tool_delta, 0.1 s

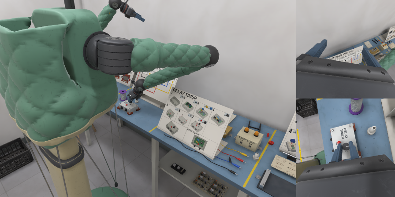R -141 753 1320, -43 81 39, 68 0 73, 22. L -52 184 1527, 83 51 25, 23 9 -97, 110. Base. Camera 840, 0 49 87, 100 1 0

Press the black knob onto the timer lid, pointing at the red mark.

R495500505501500498478 L500500500500500500500 B500500500
